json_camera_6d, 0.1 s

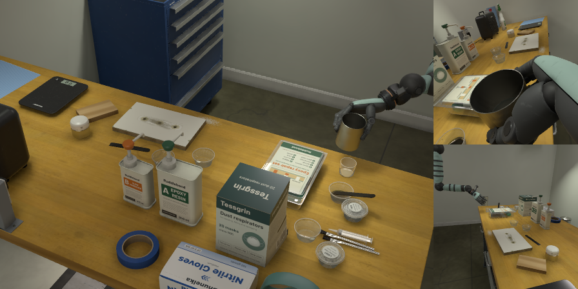R 410 -39 1619, -41 90 -14, -88 -35 31, 66, tips 15 10 125, 24 91 127, 5 89 125, -15 90 122, -37 89 109. Base. Camera 1093, 1 -79 -61
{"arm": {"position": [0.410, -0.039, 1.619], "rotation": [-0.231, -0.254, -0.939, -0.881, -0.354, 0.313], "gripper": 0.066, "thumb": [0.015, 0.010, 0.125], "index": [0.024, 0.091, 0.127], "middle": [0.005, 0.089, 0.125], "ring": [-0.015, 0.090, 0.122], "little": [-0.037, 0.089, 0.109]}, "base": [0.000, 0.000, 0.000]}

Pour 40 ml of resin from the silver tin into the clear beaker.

{"arm": {"position": [0.404, -0.041, 1.635], "rotation": [-0.194, -0.129, -0.972, -0.893, -0.386, 0.230], "gripper": 0.051, "thumb": [0.017, 0.048, 0.117], "index": [0.026, 0.083, 0.128], "middle": [0.005, 0.073, 0.123], "ring": [-0.016, 0.083, 0.122], "little": [-0.037, 0.089, 0.110]}, "base": [0.000, 0.000, 0.000]}
